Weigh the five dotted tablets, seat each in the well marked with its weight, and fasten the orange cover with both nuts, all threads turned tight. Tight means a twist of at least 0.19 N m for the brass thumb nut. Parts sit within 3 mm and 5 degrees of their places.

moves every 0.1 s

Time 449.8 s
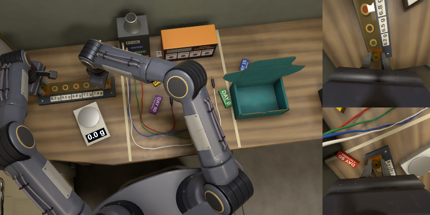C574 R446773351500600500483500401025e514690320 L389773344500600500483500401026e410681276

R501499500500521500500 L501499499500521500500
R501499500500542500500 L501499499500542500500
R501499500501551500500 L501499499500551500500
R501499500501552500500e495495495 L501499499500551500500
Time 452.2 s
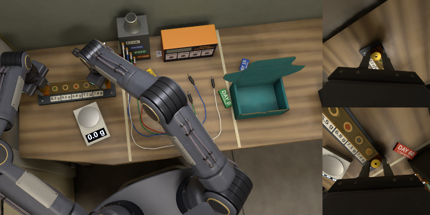C574 R446774352499600500542500591035e500681304 L389773344500600500542500591035e393692269

R501499499500479500500 L501499499500479500500
R501499499500460500500 L501499500500460500500
R502499500500451500500 L502499500500450500500
R502499499500448500500 L501499499500447500500
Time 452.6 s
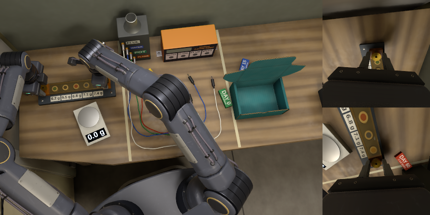C574 R446773352500600500495500600035e502681306 L389774344500600500495500600035e395690269

R501499499500448500500 L501498499500449500500
R501499499500448500500e510506512 L501499499500449500500
R501500500500448501500 L501499499499447500500
R501500500500449501500 L501499499499448500500
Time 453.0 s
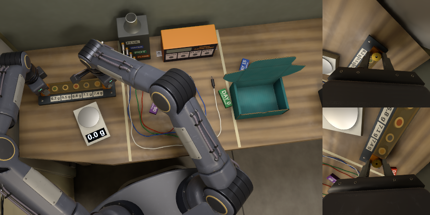C574 R446773351500600500435500576035e506683311 L389774344501600500435500576035e398687271

R501499499500448500500 L501498500500448501500
R501499499500448500500 L501499500500449501500e506498504
R501499499500448500500 L501499499500448500500
R501500499500449500500 L501499499500449500500
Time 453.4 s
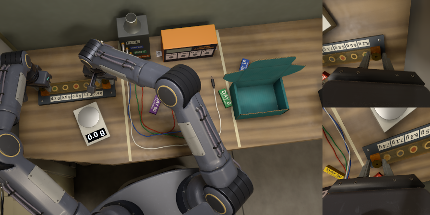C574 R446773352500600500400500502035e509685314 L389774344500600500400500502035e401685272

R501499499501448500500 L501498499500448500500
R502499499500447500500 L502499499500447500500
R501499499500448500500e508509510 L501499499500448500500
R501500500500449500500 L501499499500449500500
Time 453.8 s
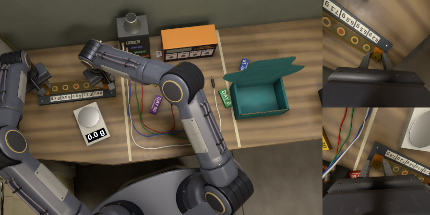C574 R446773351500600500426500432035e512687318 L389773344500600500426500432035e406682274

R501499499500448500500 L501499500500448500500
R501499499500452500500 L502499500500452500500
R501499499500469501500 L501499499500469500500
R501500499500488501500 L501499499500488500500
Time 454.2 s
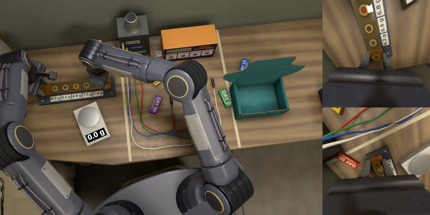C574 R446773352500600500479500402035e514690320 L389773344500600500479500402035e410681276

R501499499
R501499499500500500485 L501499499500500500485
R501499500
hold
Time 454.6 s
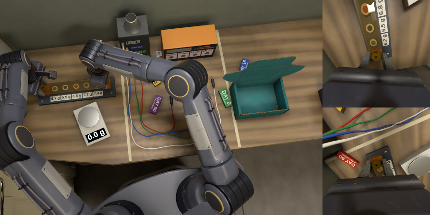C574 R446773352499600500483500401035e514690320 L389773344501600500483500401035e410681276

hold
hold
hold
R501499500501504500500 L501499499500504500500
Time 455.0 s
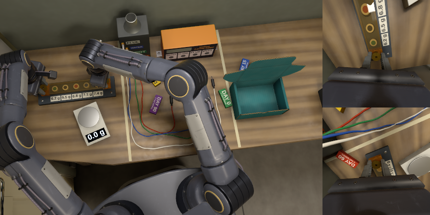C574 R446773351499600500483500402026e514690320 L389773344501600500483500401026e410681276

R501499500501521500500 L501499499500521500500
R501499500500540500500 L501499499500540500500
R501499500500550500500 L501499499500550500500
R501499500500551500500e494497495 L501499499500551500500
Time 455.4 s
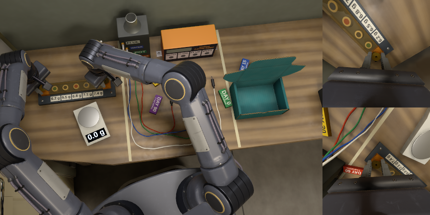C574 R446774351499600500432499426026e513688318 L389773344500600500432500427026e407682275

R501499500500553500500 L501499499500552500500
R502499501500553499500 L501499499500552500500
R502499501500552499500 L501499499501551500500
R502499501500553500500 L501499499501552500500e488508496
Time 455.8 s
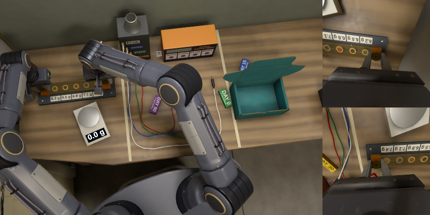C574 R446774351499600500400499493026e510685315 L389773344500600500400500493026e403684273

R502499501500552500500 L501499499500552500500
R503499501500553500500 L501499499500553500500
R503499501500552500500 L501499499500551500500
R504499501500553499500e493498494 L501499499500552500500
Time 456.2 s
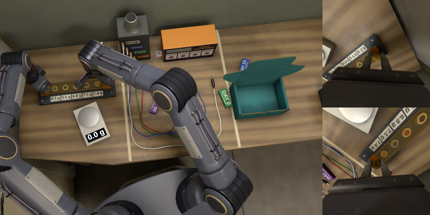C574 R445774351499600500423499564026e506683311 L389773344500600500423500564026e399686271

R504499501500552500500 L501499499500552499500
R504499501500552500500 L501499499500551499500
R504499500500553499500 L501499499500552499500
R505499500499553499500 L501499499500552500500
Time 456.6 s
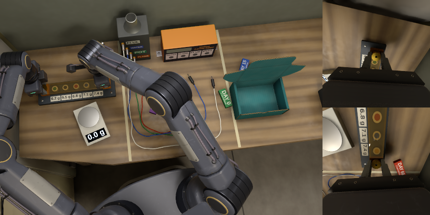C574 R445774351499600501487499599026e503682308 L389774344500600500488500599026e396689270

R505499500499554499500 L501499499500553500500e490511498
R505499499499549499510 L501499499500548500510
R505499499499532499509 L501498499500531500509
L501498499500511500500
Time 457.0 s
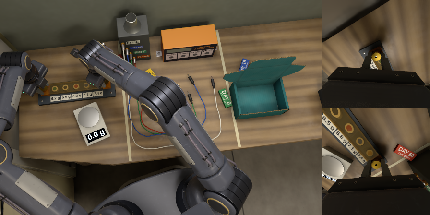C574 R445774352499600501542499591026e499681304 L389774344500600500542500591026e393691269

hold
hold
hold
R500499499500497500500 L502500500500497500500
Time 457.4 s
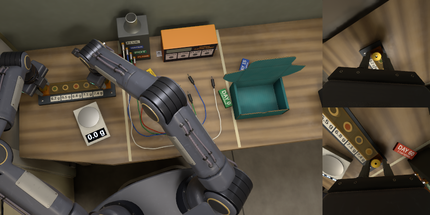C574 R446773352500600500542500591035e500681304 L389773344500600500542500591035e393691269

R501499499500479500500 L502500500500479500500
R501499499500460500500 L502499499500460500500
R502499500500451500500 L501498499500450500500
R501499499500448501500e511505513 L501499499500448500500
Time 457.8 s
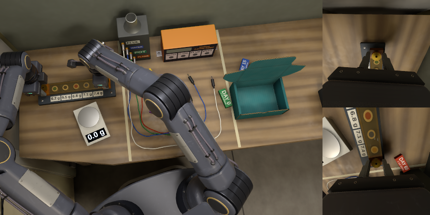C574 R446773352500600500486500599035e502681306 L389773344500600500486500599035e395689269

R501499499500449501500 L501499500500449500500
R501499499500448500500 L501499499500449500500
R501499499500448500500 L501498499500448500500
R502500499500448500500 L501499499499448500500
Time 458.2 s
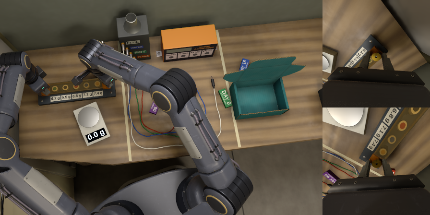C574 R446773351500600500422500562035e506683311 L389773344500600500422500562035e398686271

R502500499500449500500 L502499500500449500500e507498505
R501500500500448500500 L501499499500448500500
R500499499500449500500 L501498499500448500500
R501499499500449501500 L501498499500448500500
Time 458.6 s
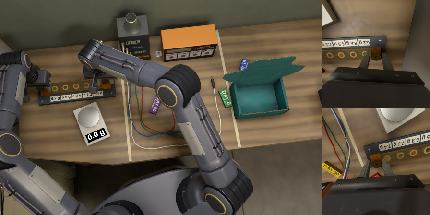C574 R446773351500600500400500492035e509685314 L389773344500600500400500491035e402684272

R501499499500448501500e509508511 L501499500500448500500
R502499500500449500500 L501499499499449500500
R501499500501448500500 L501500499499448500500
R501499499501448500500 L501499499500449501500
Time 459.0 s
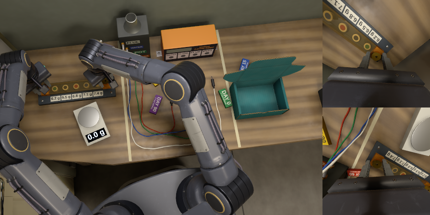C574 R446773352499600500433500426035e512687318 L389774344500600499433500426035e406682274

R501500499500448500500 L501499499500449501500
R501500499500451500500 L502498500500451500500e507499504
R501499499500471500500 L501499499500470500500
R501499499500489500500
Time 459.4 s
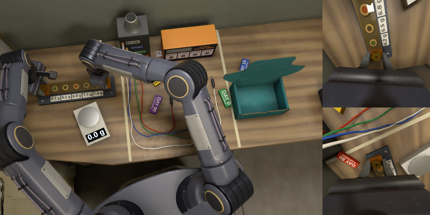C574 R446773352500600500481500402035e514690320 L389773344500600500481500402035e409681276

hold
R501499499500500500485 L501499499500500500486
R501499499
hold
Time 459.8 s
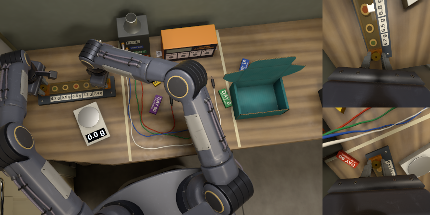C574 R446773351500600500483500401027e514690320 L389773344500600500483500401029e409681276

hold
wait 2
L501499499500500500493
R501499500500504500500 L501499499500504500504
R501499500500521500500 L501499499500521500500
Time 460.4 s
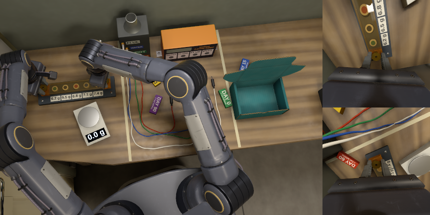C574 R446773351500600500481500402026e514690320 L389773344500600500481500402027e409681275

R501499500500540500500e496498497 L501499499500540500500
R501499500500549500500 L501499499500549500500
R501499500500552500500 L501499499500551500500
R501499500500553500500 L501499499500552500500
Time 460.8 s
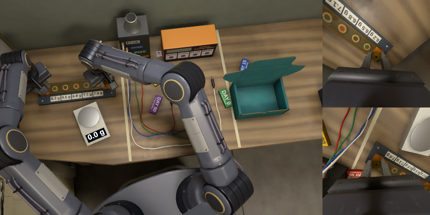C574 R446773351500600500420500440026e512687318 L389773344500600500419500441027e406682274

R501499501500553500500 L501499499500552500500
R502499501500552500500 L501499500500551500500
R502499501500552500500e494497495 L501499500500551500500
R502499501500553500500 L501499500500553500500
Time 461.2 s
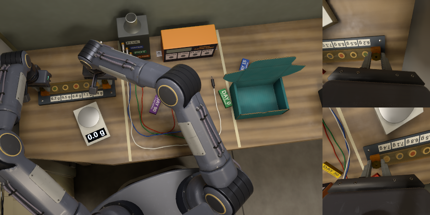C574 R445773351499600500401499512026e509685314 L389773344500600500401500513027e402684272

R503499501500553500500 L501499500500552499500
R503499501500552500500 L501499499500551499500
R503499501500553500500 L501499499500551499500e489510497
R504499501500554500500 L501499499500552499500
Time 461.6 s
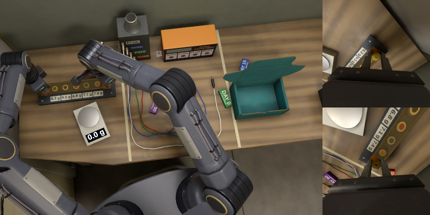C574 R445773351499600500436499576026e506683311 L389773344500600500436500577027e398687271

R504499501500553500500 L502499499500552499500
R504499500500553500500 L502499499500553499500
R505499500500553499500 L502499499500553500500
R505499500499552499500e492501494 L502499499500551500500
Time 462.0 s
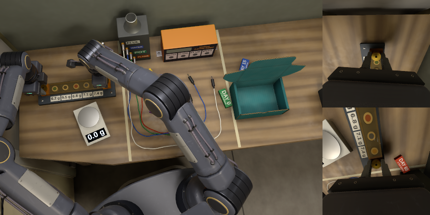C574 R445774352499600501505499600026e502681306 L389773344500600500506500600027e395689269

R505499499499550499510e493501495 L502499499500549500510
R505499499499533499508 L502499499500532500508
hold
hold
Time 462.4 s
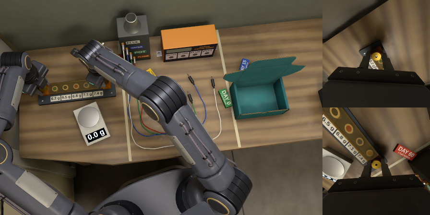C574 R445774352500600501542499591031e500681304 L389773344500600500542500591035e393691269

hold
hold
R500499499500497500500 L500499500500496500500
R501499499500479500500 L500499499500479500500
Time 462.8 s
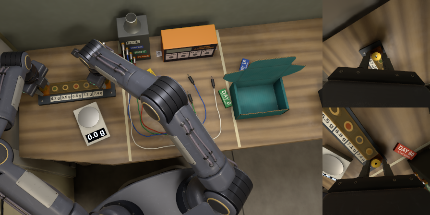C574 R446773351500600500537500593034e500681305 L389773344500600500537500593035e393691269

R501499499500460500500 L501499499500460500500
R502500500500451500500 L502499500500451500500e505498504
R501499500500448501500 L502498500500448500500
R501499500500448501500 L501499499500448500500
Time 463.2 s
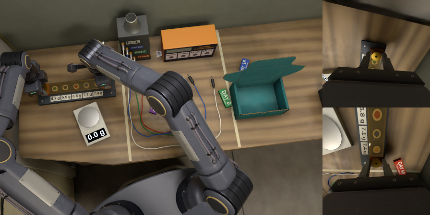C574 R446773352499600500467500594034e503682308 L389773344500600500467500594035e395689270

R501499499500448500500 L501498499500448500500
R501500499500449500500 L501499499500449500500
R501500499500448500500 L501499499500448500500
R501499499500449500500e509507511 L502499500500449500500
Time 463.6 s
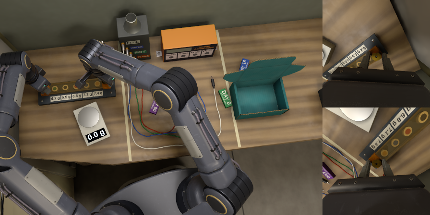C574 R446773352500600500417500555034e506683311 L389774344500600500417500555035e399686271

R501499499500448500500 L501499499499448500500
R501499499500447501500 L501499499499447500500
R501499499500448501500 L501499499500448500500
R502499499500449500500 L501498500500449501500e507498504
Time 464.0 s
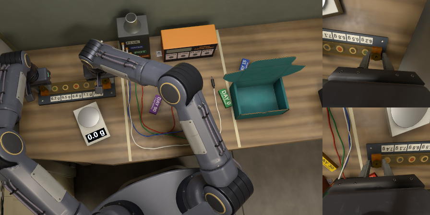C574 R446773351499600500403499474034e510685316 L389773344500600500403500474035e403684273

R501499499501448500500 L501498499500448501500
R501500500501448500500 L501499499500447500500
R501499499500448500500 L501499499500448500500
R501499499500448500500 L501499500500449500500
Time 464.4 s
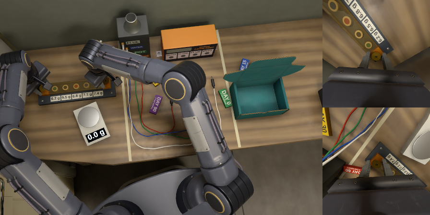C574 R446773351500600500448500414034e513688318 L389773344500600500448500414035e406682274

R501499499500451500500e506510509 L501499500500452500500
R501500499500469500500 L501499499500469500500
hold
hold
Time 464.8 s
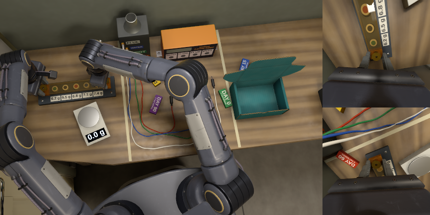C574 R446774351500600500483500401034e515690321 L389773344500600500483500401035e409681276

R501499500500500500486 L500499499500500500486
hold
R501499499
hold
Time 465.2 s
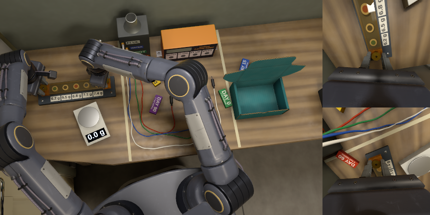C574 R446773351500600500483500401025e515690321 L389773344501600500483500401027e409681276

hold
hold
R501499500501504500500 L501499499500504501500
R501499500501521500500 L501499499500521500494
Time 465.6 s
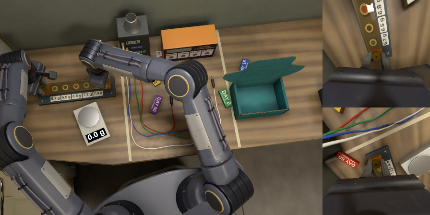C574 R446773351500600500478500403025e514690321 L389773344500600500478500403026e409681276

R501499500501540500500 L501499499500540500500
R501499500500550500500 L501499499500550500500
R502499500500552500500 L501499499500551500500
R502499500500553500500 L501499499500552500500
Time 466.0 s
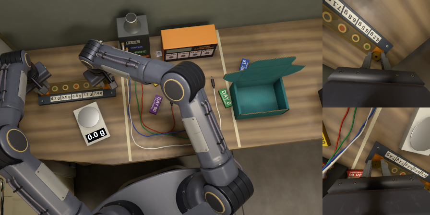C574 R446773351499600500426499433025e512687318 L389773344500600500425500433026e406682274

R502499500500553500500 L501499499500552500500
R502499500500552500500e493497494 L501499499500552500500
R502499501500553499500 L501499499500553500500
R503499501500552499500 L501499499500552500500
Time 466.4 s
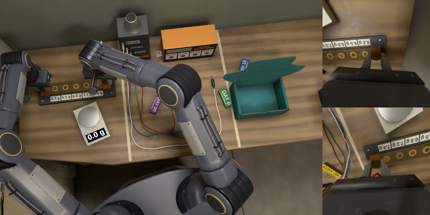C574 R445774351499600500401499512025e509685314 L389773344500600500401500512026e402684273

R503499501500552500500 L501499499500551500500e488509496
R503499501500553500500 L501499499500552499500
R503499501499552500500 L501499499500551499500
R504499500499553500500 L501499499500552500500
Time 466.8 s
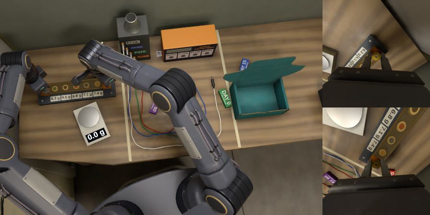C574 R445774351499600500436499577025e506683311 L389773344500600500436500577026e398687271

R504499500500553499500e493499494 L501499499500553500500
R504499500499551499500e493500494 L501499499500551500500
R504499500499551499500e492500493 L501499499500551500500
R504499500499552499500 L501499499500552500500
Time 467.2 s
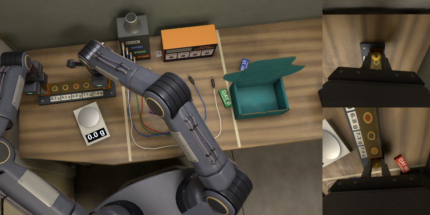C574 R445774351499600501496499600025e502681307 L389774344500600500496500600026e395690269

R504499499499550499510 L501499499500549500510
R504499499499531500500 L501498499500531500509
R504499499499512500500
hold
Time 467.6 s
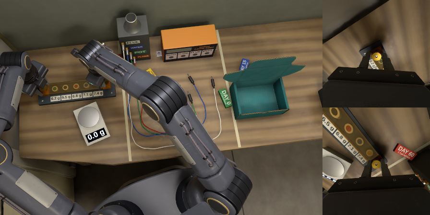C574 R446774352499600501542499591032e500681304 L389773344500600500542500591036e393691269

hold
hold
R501499499500497500500 L501500500500497500500
R501499499500479500500 L501500499500479500500
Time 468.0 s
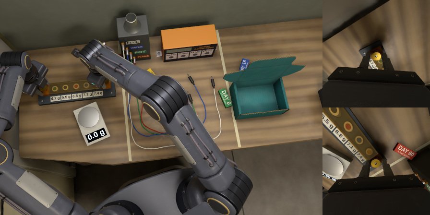C574 R446773352499600501538500592035e500681305 L389773344500600500538500593035e393691269

R501499499500460500500 L502499499500460500500
R501499499500450500500 L502498500500450500500
R501499499500448500500 L501499500500449500500
R501499499500448500500 L501499499500448500500e505497504
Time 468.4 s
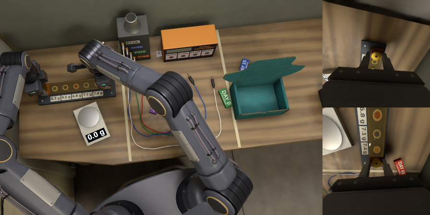C574 R446773351500600500467500595035e503682308 L389774344500600500468500595035e396689270

R501499500500448500500 L501499499500447500500
R501499500500449500500 L501499499500448500500
R502500499500449500500 L501499499500449500500
R501500498500448500500e510507511 L501499499500448500500
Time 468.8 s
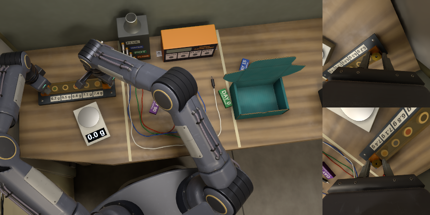C574 R446773352500600500416500554035e506683312 L389774344501600500416500554035e399686271

R501499499500449501500 L501498499499449500500
R501499500500449501500 L501498499499449500500
R501499499500448500500 L501499500500449501500
R501500499500449500500 L501499500500449501500
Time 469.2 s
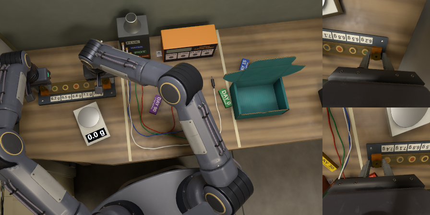C574 R446773351500600500404500473035e510685316 L389774344500600500404500473035e403684273

R501499499500448500500 L501499499500448500500
R501499500500448500500 L501499499500448500500e506499504
R501499499501447500500 L501499499500447500500
R501500499500448500500 L501499499500447500500
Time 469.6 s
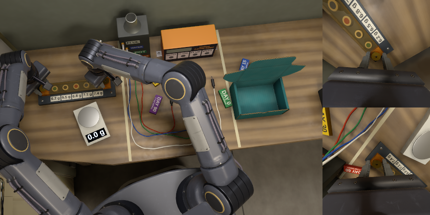C574 R446773352500600500449500414035e513688319 L389774344500600500449500414035e406682274

R501499499500452500500 L501499499500452500500
R501499499500470500500 L501499499500471500500
R501499499500488500500 L501499499500488500500
hold
